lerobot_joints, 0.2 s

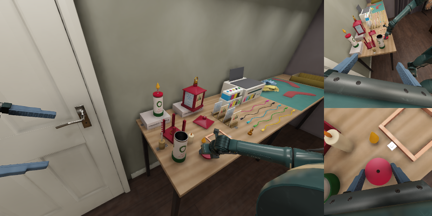R joints 20 70 -50 101 -144 52 64, 442 -433 23, 43 -17 -88, -36 -93 1, 71. L joints 41 52 -9 127 -76 81 -44, 384 150 413, 24 -81 -54, -91 1 -42, 110. Torso joints 466. Base. Camera 113 -31 615, 79 -29 -54, -35 -94 0
{"right_j1.pos": 19.8, "right_j2.pos": 69.6, "right_j3.pos": -50.1, "right_j4.pos": 101.4, "right_j5.pos": -144.0, "right_j6.pos": 52.3, "right_j7.pos": 63.9, "right_grip.pos": 64, "left_j1.pos": 41.4, "left_j2.pos": 52.1, "left_j3.pos": -9.1, "left_j4.pos": 126.8, "left_j5.pos": -75.7, "left_j6.pos": 81.2, "left_j7.pos": -44.2, "left_grip.pos": 100, "t1.pos": 465.8, "forward.pos": 0.0, "left.pos": 0.0, "turn_left.pos": 0.0}

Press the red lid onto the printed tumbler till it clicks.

{"right_j1.pos": 19.7, "right_j2.pos": 69.6, "right_j3.pos": -50.1, "right_j4.pos": 101.4, "right_j5.pos": -144.0, "right_j6.pos": 52.3, "right_j7.pos": 63.9, "right_grip.pos": 60, "left_j1.pos": 41.4, "left_j2.pos": 52.0, "left_j3.pos": -9.1, "left_j4.pos": 126.8, "left_j5.pos": -75.7, "left_j6.pos": 81.2, "left_j7.pos": -44.2, "left_grip.pos": 100, "t1.pos": 465.8, "forward.pos": 0.0, "left.pos": 0.1, "turn_left.pos": 0.0}
